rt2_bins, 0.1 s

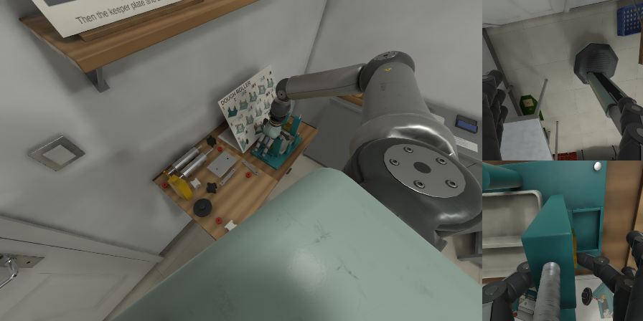R 485 -488 79, 6 3 -100, -24 97 1, 32, tips 0 -26 145, 23 78 145, 0 24 146, -23 78 145. L 294 468 577, 0 -2 -100, 0 -100 2, 126, tips 0 76 145, 23 -74 147, 0 -74 147, -23 -74 147. Base. Head -36 56. Camera 111 -42 766, 45 -32 -83, -59 -81 0

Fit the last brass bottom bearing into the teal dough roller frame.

0 128 128 135 128 128 128 167 128 128 128 128 133 125 128 128 128 128 133 125 128 128 128 128 128 128 0 128 128 128 128 128 128 128 128 128 128 128 128 128 128 128 128 128
